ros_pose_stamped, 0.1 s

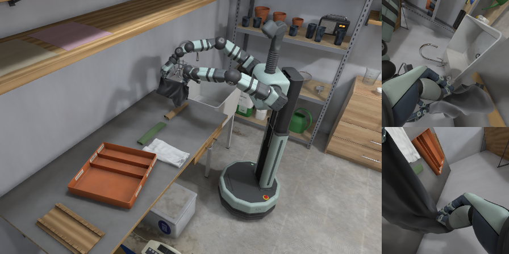R 707 -246 1142, 27 -18 -95, 74 67 8, 0, tips 14 32 104, 18 43 106, 4 41 105, -11 38 103. L 566 -147 1136, 25 -19 -95, 30 95 -12, 0, tips 8 -36 104, 18 -38 104, 1 -44 106, -10 -38 101. Base. Camera 740 1450 2039, -11 -78 -62, -99 11 3
right_pose: {position: {x: 0.7074, y: -0.2458, z: 1.1421}, orientation: {x: 0.407, y: 0.899, z: -0.029, w: 0.161}}
right_gripper: {position: 0.0000}
right_thumb: {thumb_x: 0.0137, thumb_y: 0.0325, thumb_z: 0.1041}
right_index: {index_x: 0.0182, index_y: 0.0429, index_z: 0.1057}
right_middle: {middle_x: 0.0039, middle_y: 0.0412, middle_z: 0.1050}
right_ring: {ring_x: -0.0108, ring_y: 0.0382, ring_z: 0.1027}
left_pose: {position: {x: 0.5659, y: -0.1475, z: 1.1358}, orientation: {x: 0.142, y: 0.977, z: -0.080, w: 0.137}}
left_gripper: {position: 0.0000}
left_thumb: {thumb_x: 0.0080, thumb_y: -0.0364, thumb_z: 0.1036}
left_index: {index_x: 0.0175, index_y: -0.0384, index_z: 0.1042}
left_middle: {middle_x: 0.0007, middle_y: -0.0443, middle_z: 0.1055}
left_ring: {ring_x: -0.0097, ring_y: -0.0377, ring_z: 0.1011}
base: {forward: 0.0000, left: 0.0000, turn_left: 0.000}

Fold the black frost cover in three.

right_pose: {position: {x: 0.7073, y: -0.2457, z: 1.1421}, orientation: {x: 0.407, y: 0.898, z: -0.029, w: 0.161}}
right_gripper: {position: 0.0004}
right_thumb: {thumb_x: 0.0179, thumb_y: 0.0672, thumb_z: 0.0831}
right_index: {index_x: 0.0147, index_y: 0.0176, index_z: 0.0917}
right_middle: {middle_x: 0.0045, middle_y: 0.0307, middle_z: 0.0987}
right_ring: {ring_x: -0.0108, ring_y: 0.0380, ring_z: 0.1026}
left_pose: {position: {x: 0.5651, y: -0.1466, z: 1.1360}, orientation: {x: 0.142, y: 0.977, z: -0.080, w: 0.137}}
left_thumb: {thumb_x: 0.0183, thumb_y: -0.0698, thumb_z: 0.0818}
left_index: {index_x: 0.0153, index_y: -0.0200, index_z: 0.0935}
left_middle: {middle_x: 0.0045, middle_y: -0.0327, middle_z: 0.0993}
left_ring: {ring_x: -0.0092, ring_y: -0.0348, ring_z: 0.0996}
base: {forward: 0.0001, left: 0.0001, turn_left: -0.001}
